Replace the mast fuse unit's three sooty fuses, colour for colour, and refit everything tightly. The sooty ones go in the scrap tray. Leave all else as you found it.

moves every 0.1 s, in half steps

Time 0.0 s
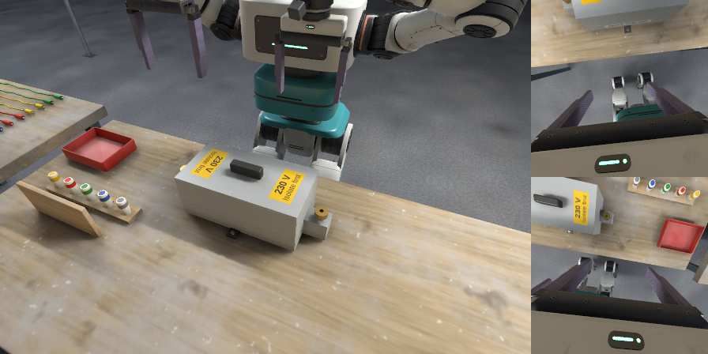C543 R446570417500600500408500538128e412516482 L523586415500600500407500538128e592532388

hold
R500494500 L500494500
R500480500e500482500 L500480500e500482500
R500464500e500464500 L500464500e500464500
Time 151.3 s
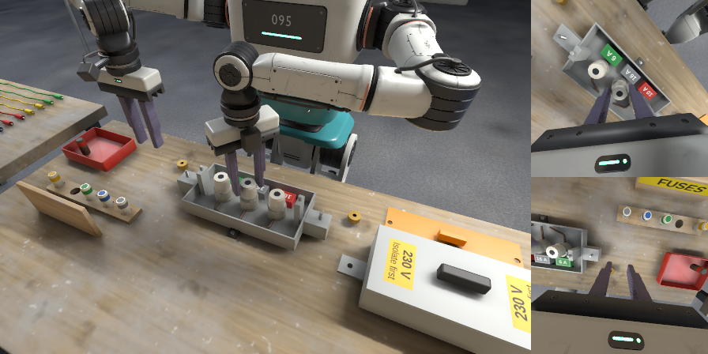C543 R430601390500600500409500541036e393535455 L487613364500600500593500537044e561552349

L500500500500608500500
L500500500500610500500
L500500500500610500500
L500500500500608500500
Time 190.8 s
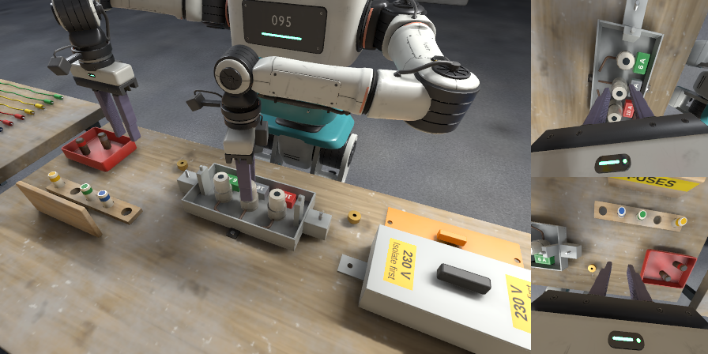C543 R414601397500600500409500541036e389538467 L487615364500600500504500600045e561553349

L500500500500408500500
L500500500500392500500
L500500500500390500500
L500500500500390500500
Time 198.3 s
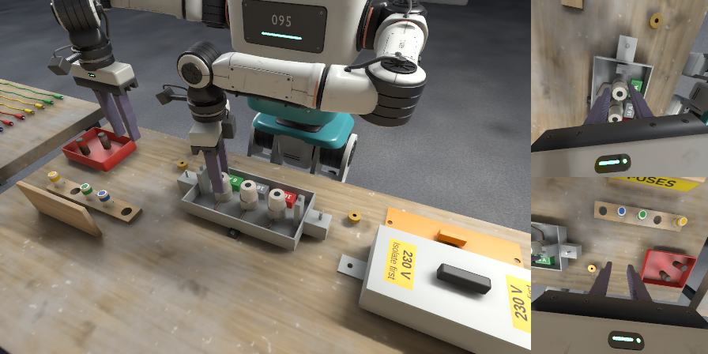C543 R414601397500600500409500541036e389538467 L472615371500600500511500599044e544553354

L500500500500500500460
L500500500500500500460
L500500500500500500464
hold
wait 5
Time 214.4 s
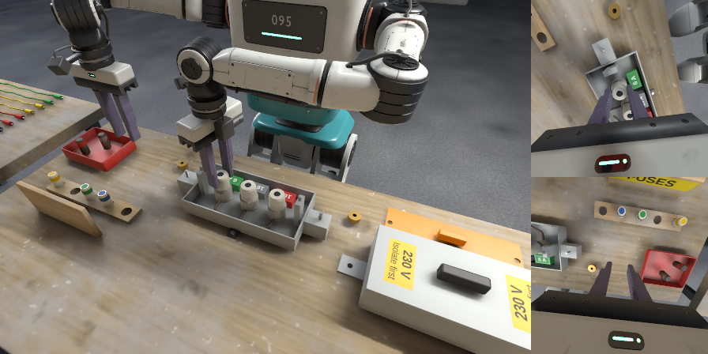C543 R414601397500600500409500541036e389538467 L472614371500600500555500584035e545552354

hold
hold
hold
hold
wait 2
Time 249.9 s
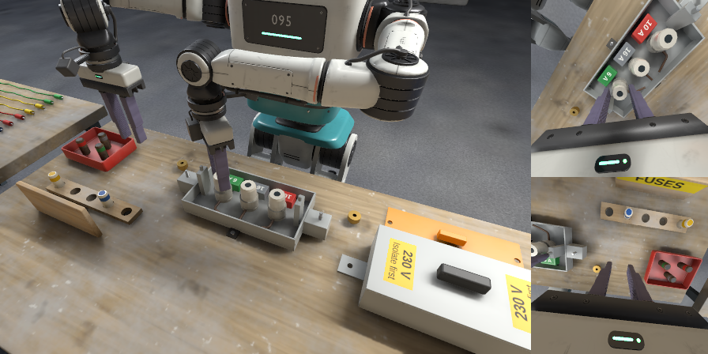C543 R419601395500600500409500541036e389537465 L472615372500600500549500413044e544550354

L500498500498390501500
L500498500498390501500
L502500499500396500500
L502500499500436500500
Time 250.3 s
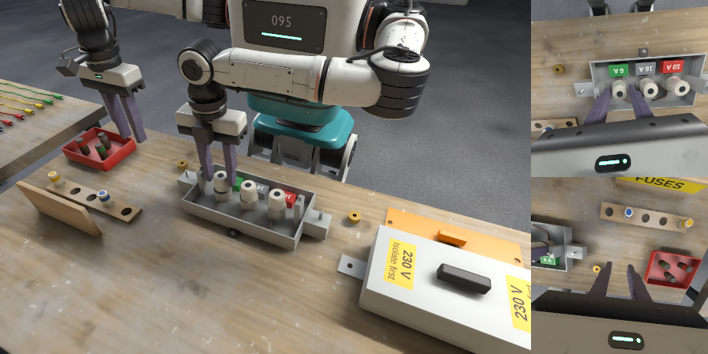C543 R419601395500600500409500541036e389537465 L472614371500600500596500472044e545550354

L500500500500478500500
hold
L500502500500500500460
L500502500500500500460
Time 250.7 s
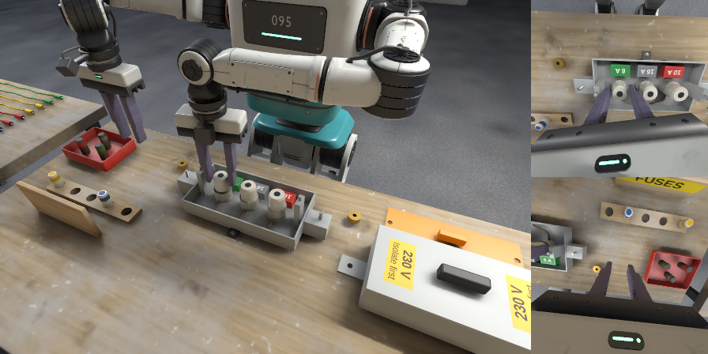C543 R419601395500600500409500541036e389537465 L472614372500600500597500476042e545550354

L500500500500500500460
L500500500500500500465
L500500500500508500500
L500500500500546500500
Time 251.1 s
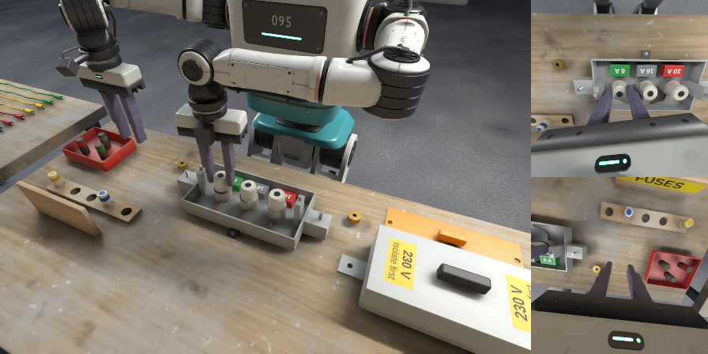C543 R419601395500600500409500541036e389537465 L472615372500600500595500469035e545550354

L500500500500588500500
L500500500499608498500
L500500500499610498500
L500500500499610498500
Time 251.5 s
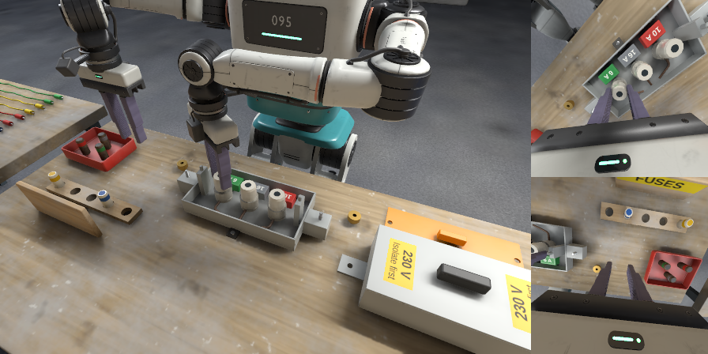C543 R419601395500600500409500541036e389537465 L472615371500600500545500411035e545550354

L498500501499612498500
L498500501499612498500
L498500501500610500500
L498500501500610500500
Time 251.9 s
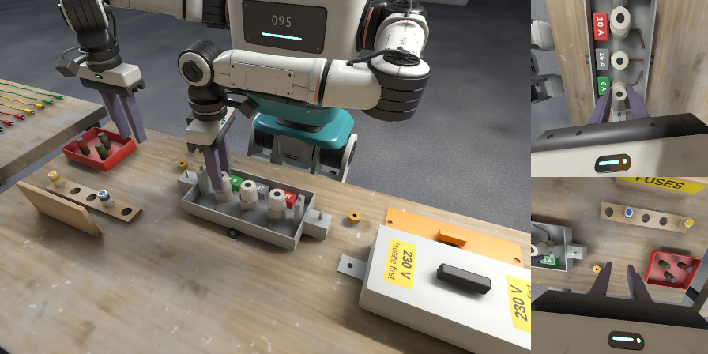C543 R419601395500600500409500541036e389537465 L472615371500600500474500404035e545551354

L498500501500612500500
L498500501500612500500
L498500501500610500500
L499500503500610500500
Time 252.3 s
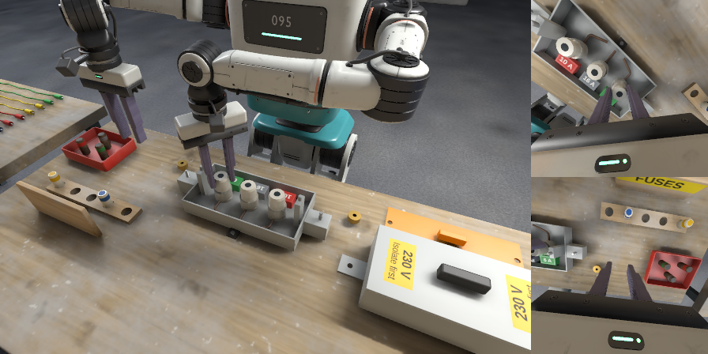C543 R419601395500600500409500541036e389537465 L472615371500600500411500455035e545551354

L499500503500610500500
L499500503500612500500
L499500503500612500500
L499500503500610500500
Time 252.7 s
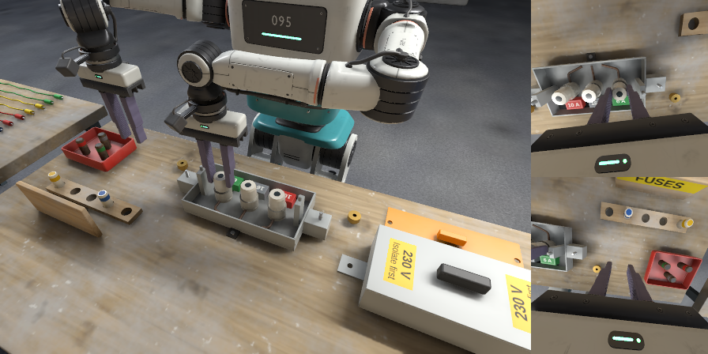C543 R419601395500600500409500541036e389537465 L472615371500600500411500545035e545551354

L499500503500610500500
L501500502500612500500
L501500502500612500500
L501500502500610500500
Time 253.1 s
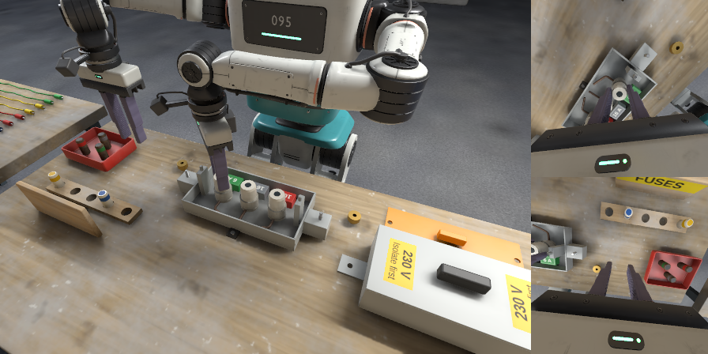C543 R419601395500600500409500541036e389537465 L472615371500600500474500597035e545551354

L501500502500602500510
L501500502500564500500
L501500502500524500500
hold
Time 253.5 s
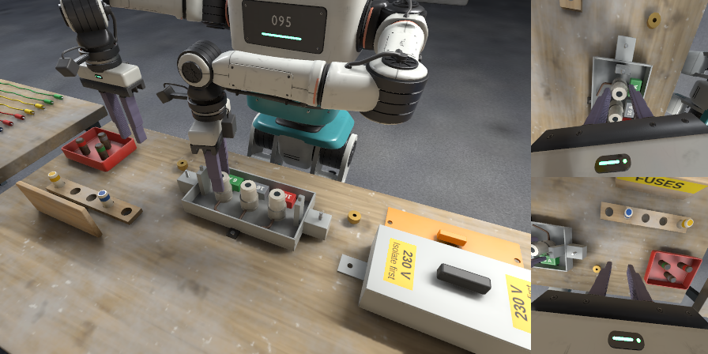C543 R419601395500600500409500541036e389537465 L472615372500600500513500599045e545552354

hold
hold
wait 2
L499500498500454500500
L499500498500408500500
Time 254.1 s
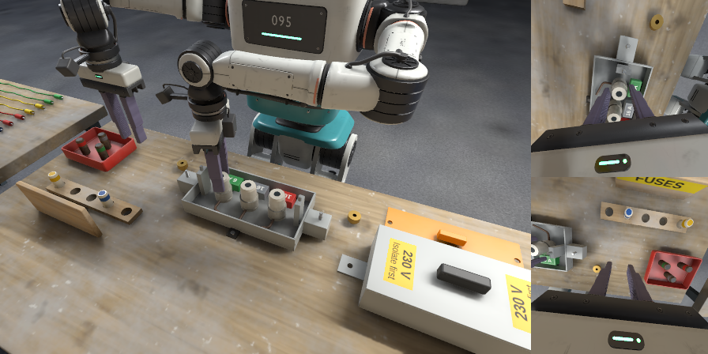C543 R419601395500600500409500541036e389537465 L472615372500600500500500600045e545552354

L500500500500390500500
L500500500500390500500
L500500500500390500500
L500500500500390500500
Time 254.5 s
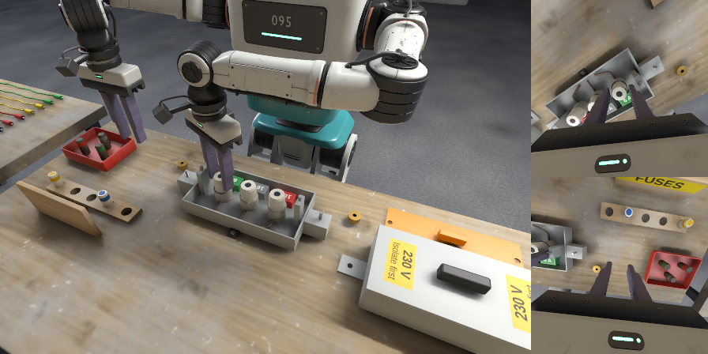C543 R419601395500600500409500541036e389537465 L472615371500600500426500567045e545552354

L500500500500390500500
L500500500500390500500
L500500500500390500500
L500498500500390500500
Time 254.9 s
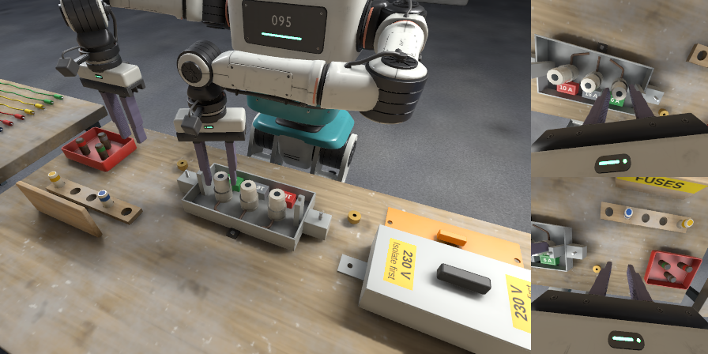C543 R419601395500600500409500541036e389537465 L472615371500600500400500491045e544552354

L500498500500390500500
L500500500500390500500
L500502500500390500500
L501500502498390501500
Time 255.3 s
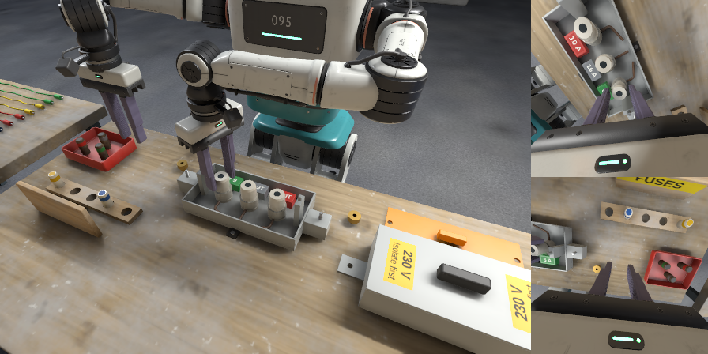C543 R419601395500600500409500541036e389537465 L472615371500600500440500420045e544551354

L501500502498388501500
L500500500500388500500
L499500498500390500500
L500500500500390500500
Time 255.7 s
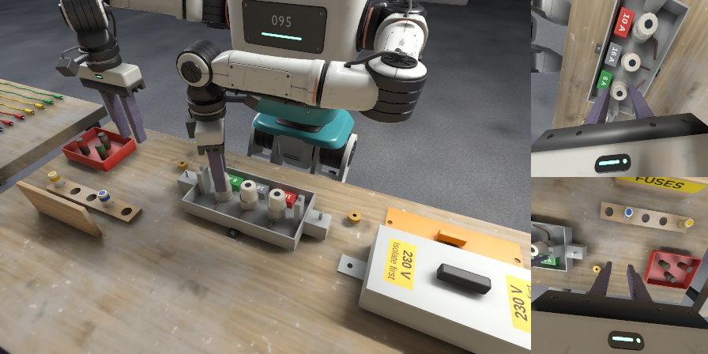C543 R419601395500600500409500541036e389537465 L472615371500600500519500402045e544551354

L500500500498390501500e500494500
L500500500498398501500
L500500500500436500500
hold
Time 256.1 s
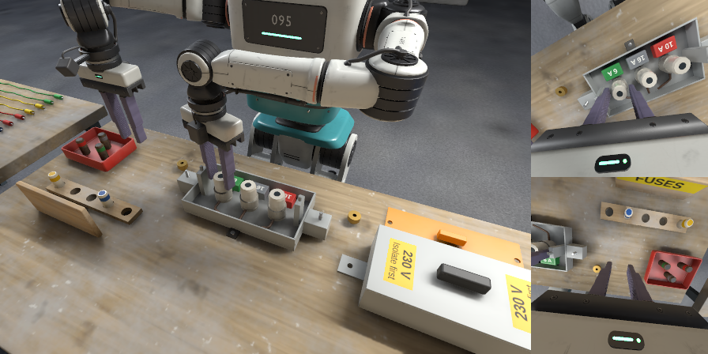C543 R419601395500600500409500541036e389537465 L472615372500600500575500434045e544551354

hold
L500500500500500500460
L500500500500500500460
L500500500500500500460
hold
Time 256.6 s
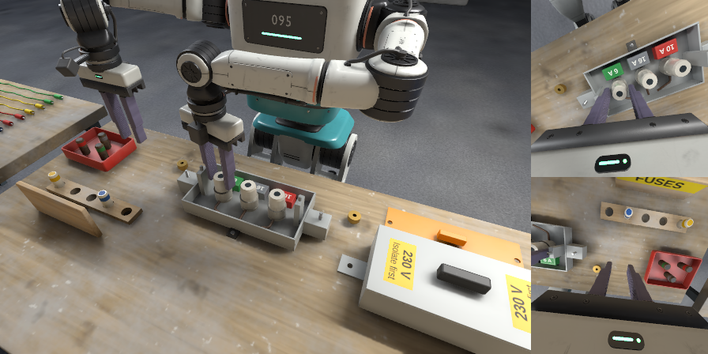C543 R419601395500600500409500541036e389537465 L472615371501600500578500438035e544551354

L500500500500500500460
L500500500500500500490
L500500500500508500490
L500500500500546500490
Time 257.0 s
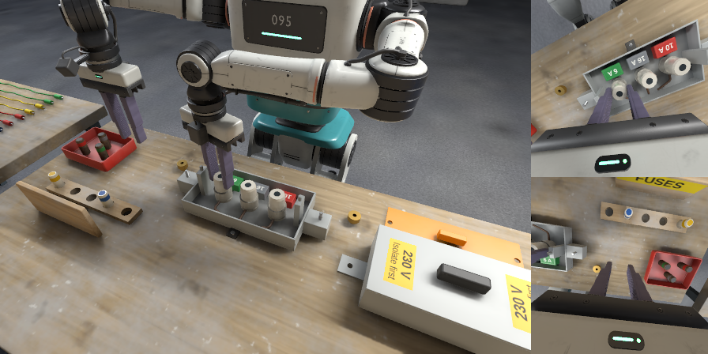C543 R419601395500600500409500541036e389537465 L472615371501600500574500432035e544551354

L500500500500588500500
L498500501500608500500
L498500501500610500500
L498500501501610502500
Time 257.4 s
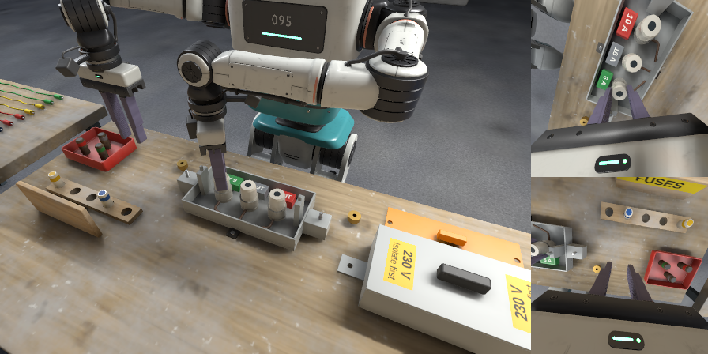C543 R419601395500600500409500541036e389537465 L472615371500600500504500400035e544551354

L498500501500610500500
L498500501500610500500
L498500501502610499500
L498500501502610499500
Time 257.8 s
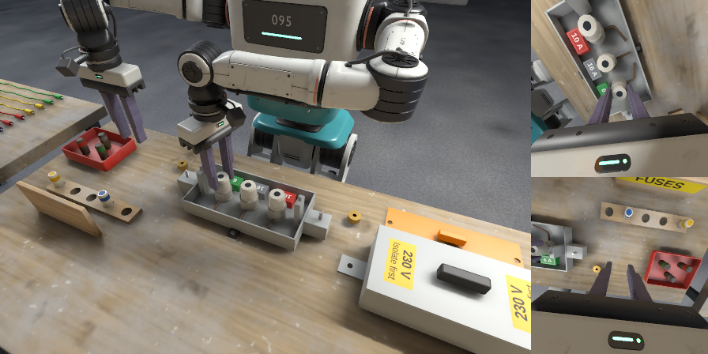C543 R419601395500600500409500541036e389537465 L472615371500600499429500430035e544551354

L498500501502612499500
L498500501502612499500
L499500503502610499500
L499500503502610499500
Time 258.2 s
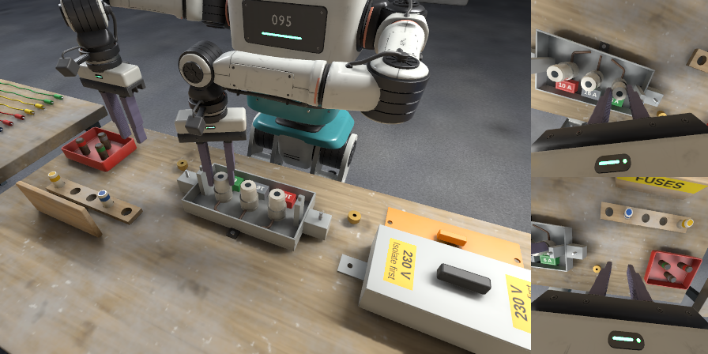C543 R419601395500600500409500541036e389537465 L472615371499600500400499506035e545551354

L499500503502610499500
L501500502501610497500
L501500502501610497500
L501500502499610498500
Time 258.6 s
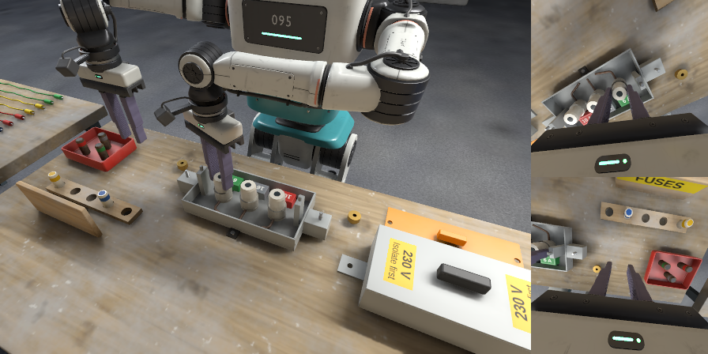C543 R419601395500600500409500541036e389537465 L472615371499600500437499578035e545552353

L501500502499610498500
L501500502499612498500
L500500500499604498500
L498500501500566500500
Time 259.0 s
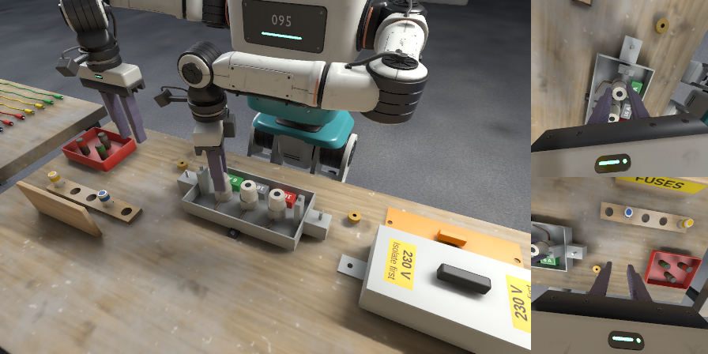C543 R419601395500600500409500541036e389537465 L472615371500600500506500600036e545552354

L500500500500528500500
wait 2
L501500502500504500510
L501500502500504500509
hold
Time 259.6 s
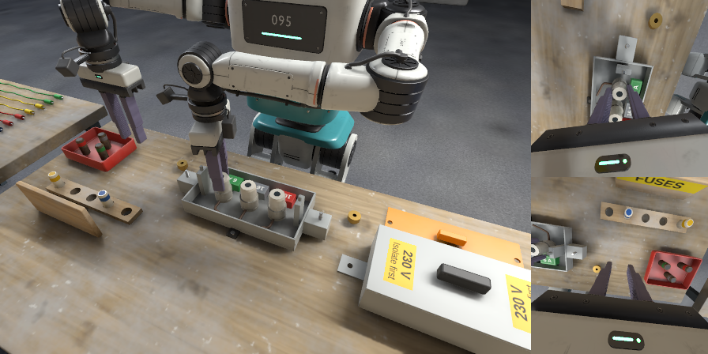C543 R419601395500600500409500541036e389537465 L472615371500600500512500599035e545552354

hold
hold
hold
hold
hold
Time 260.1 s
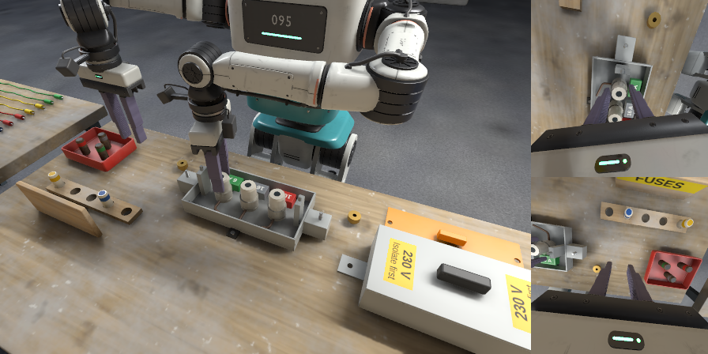C543 R419601395500600500409500541036e389537465 L472616372500600500513500599044e545552354

L499472498
L505444497500496500500
L532432491500478500500
L563438482500456500500
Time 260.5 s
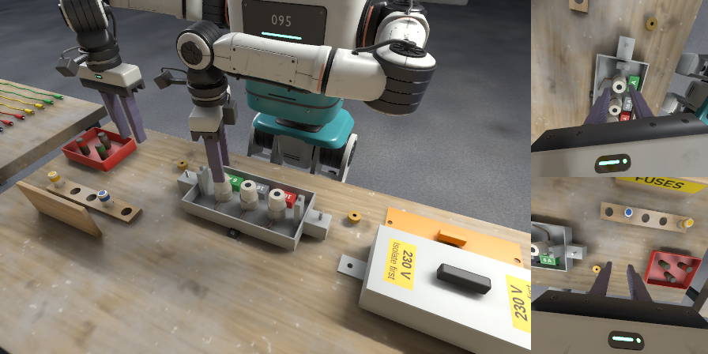C543 R418601395500600500409500541036e389537465 L474606371500600500506500600044e547547353

L595462473500436500500
L615488468502422499500
L622500467502416499500
L623502466501414497497
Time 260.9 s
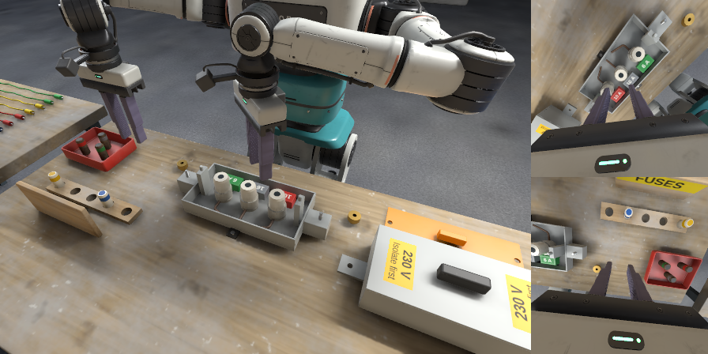C543 R419601395500600500409500541036e389537465 L498601364499600500453500588044e571545349

L624500468501414497500e629494511
L624500468502416499500
L623500466502416499500
L625502465501414497500
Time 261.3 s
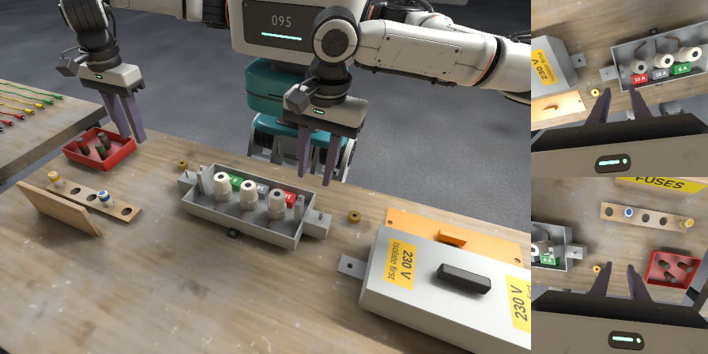C543 R419601395500600500409500541036e389537465 L521601358499600500413499550041e599546354

L623502466501414497500
L623500466501416497500
L623500466499416498500
L623500466499416498497
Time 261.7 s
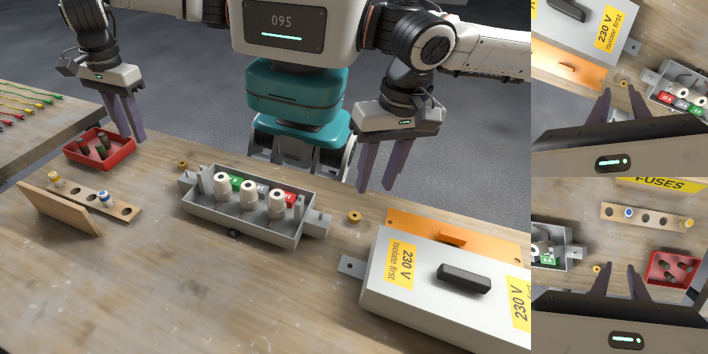C543 R419601395500600500409500541036e389537465 L552601350499600500402499479041e624548368

L624500468502416499500
L622502467502416499500
L622504467499416498500
L616514468499422498500
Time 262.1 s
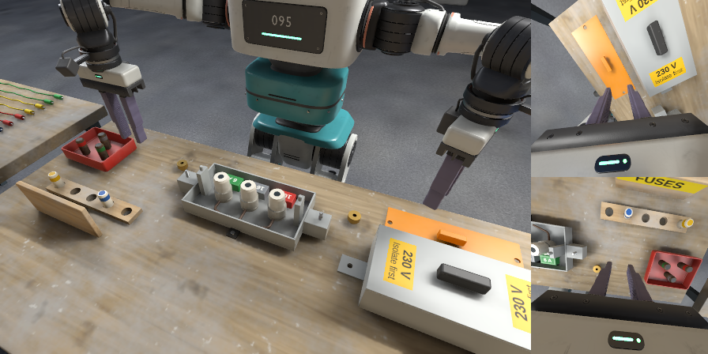C543 R419601395500600500409500541036e389537465 L579601343499600500435500424038e638551386

L582546478499444498500
L546578487499470498500
L518572494499488498500
L503548498
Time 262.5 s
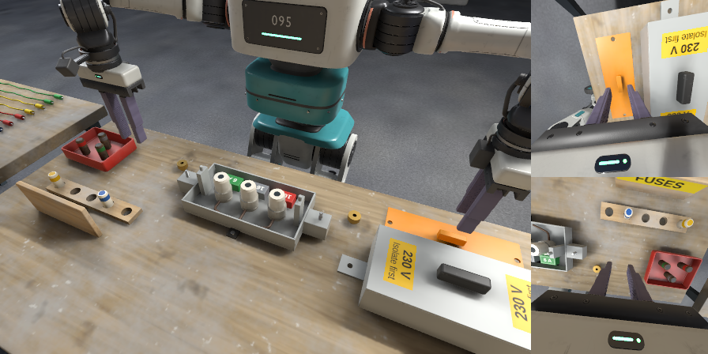C543 R419601395500600500409500541036e389537465 L591614340499600500459500409038e643552394

L497524499
hold
L500500500
hold
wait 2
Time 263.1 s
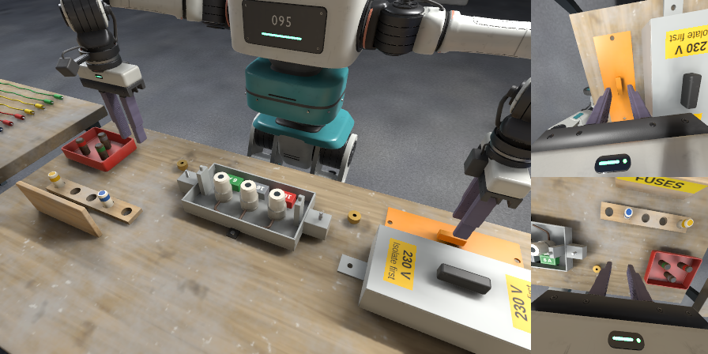C543 R419601395500600500409500541036e389537465 L591617339500600500459500409038e643552394

L500516500
L500534500
L500538500
L500534500
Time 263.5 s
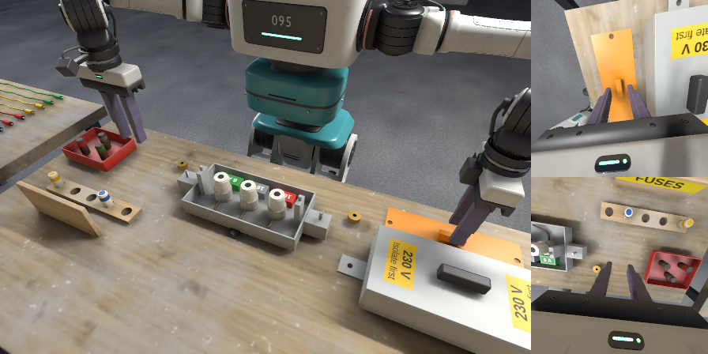C543 R419601395500600500409500541036e389537465 L591623339500600500459500409038e643552394

L500528500
L500522500
L500512500
hold
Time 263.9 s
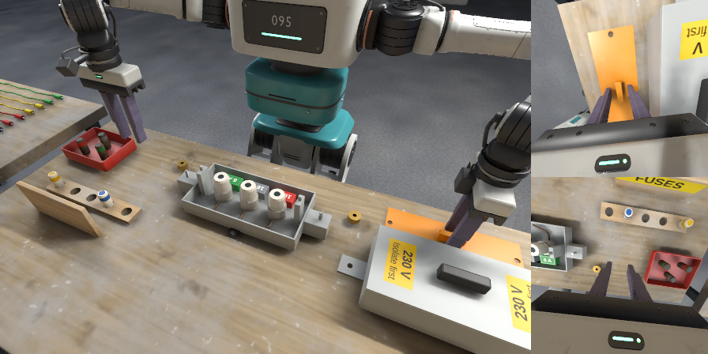C543 R419601395500600500409500541036e389537465 L591627340500600500459500409038e643552394

hold
L500500500500500500462
hold
hold
hold
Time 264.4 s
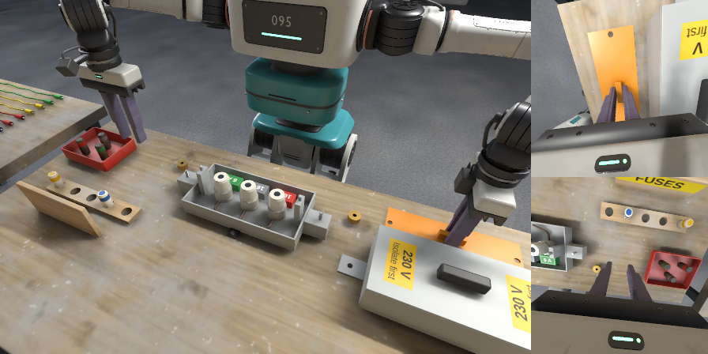C543 R419601395500600500409500541036e389537465 L591628339500600500459500409015e643552394

hold
hold
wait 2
L500476500
L500450500
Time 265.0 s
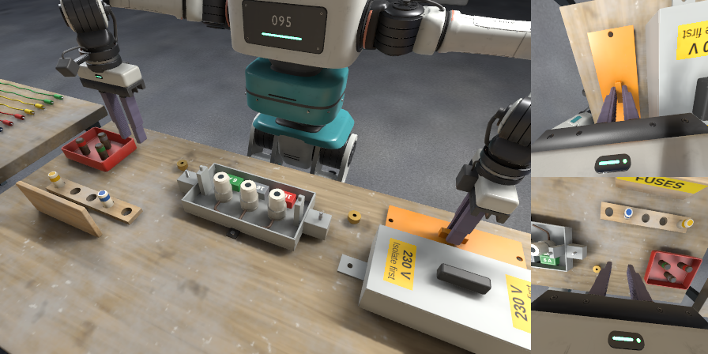C543 R419601395500600500409500541036e389537465 L591624339500600500459500409013e643552394

L500422500
L496402500
L480398505
L456410512
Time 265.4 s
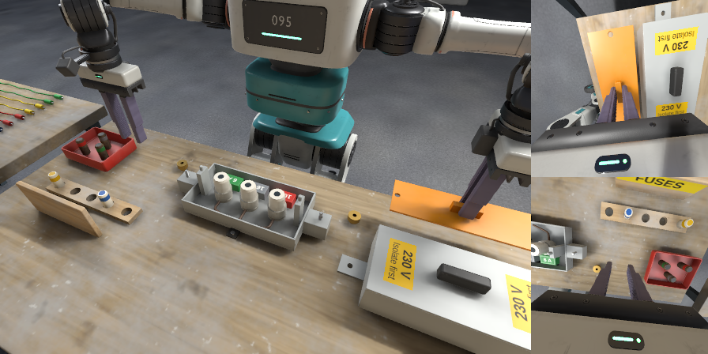C543 R419601395500600500409500541036e389537465 L588604340500600499459499409013e642551393

L425442518
Re502500499 L398472524e458490432
L384492527e450484429
L383496528
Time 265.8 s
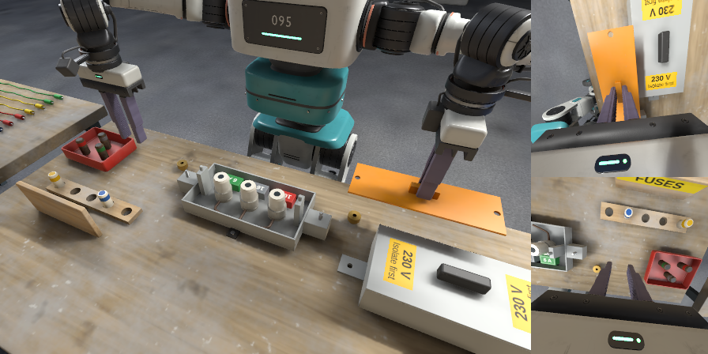C543 R419601395500600500409500541036e389537465 L569598344500600499459500409013e633549379

L384500530
L383502528
L383502528
L381500529
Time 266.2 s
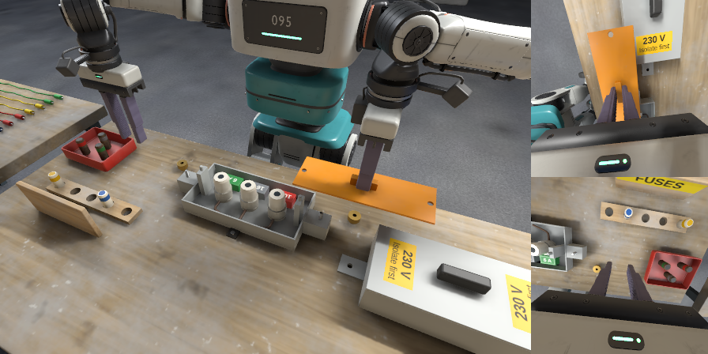C543 R419601395500600500409500541036e389537465 L540598352501600500459500409013e616546362

L381498529e395480445
L383500528
L384500527
L384500530
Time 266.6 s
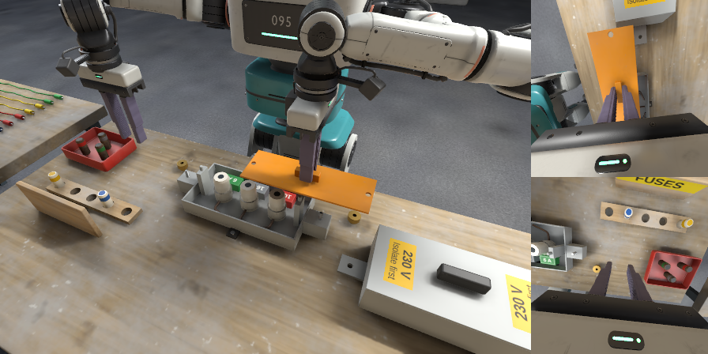C543 R419601395500600500409500541036e389537465 L514598358501600500459500409013e591543352

L383498528
L384500527
L398508524
L419516519
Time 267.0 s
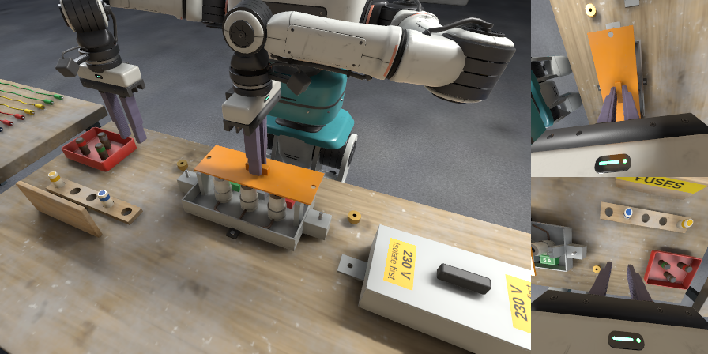C543 R418601395500600500409500541036e389537465 L493599363501600500459501409013e566541350

L453524511
L485528502
L499518498
hold
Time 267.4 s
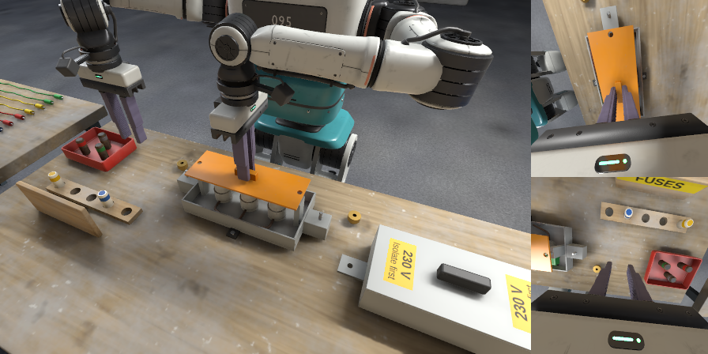C543 R419601395500600500409500541036e389537465 L487604365500600500459500409013e560544350

hold
hold
L502500499
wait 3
L500500500
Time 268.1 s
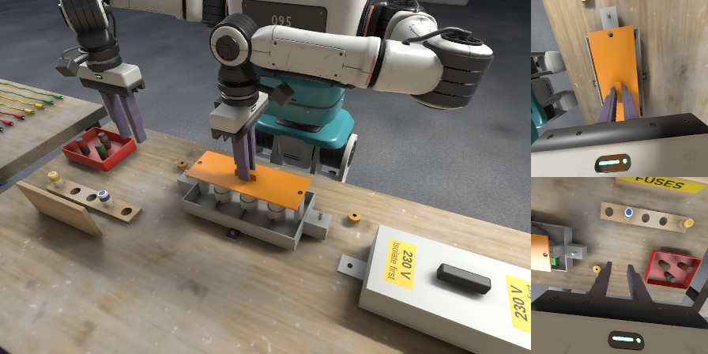C543 R419601395500600500409500541036e389537465 L487604364500600500459500409013e561544350

L502504499e498494501
L502510499
L500516500
L500518500
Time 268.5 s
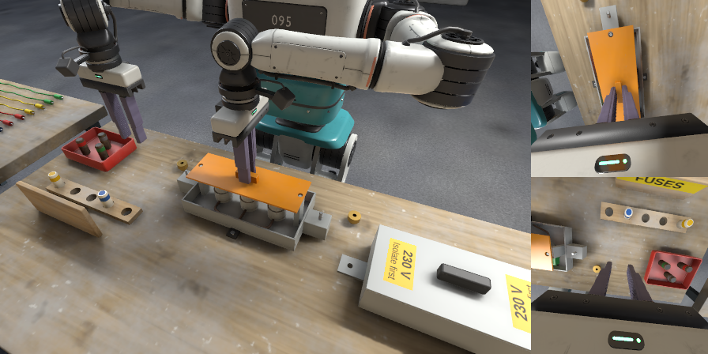C543 R419601395500600500409500541036e389537465 L487606364500600500459500409013e561544350

L500516500
L500510500
hold
hold
L500502500500500500525
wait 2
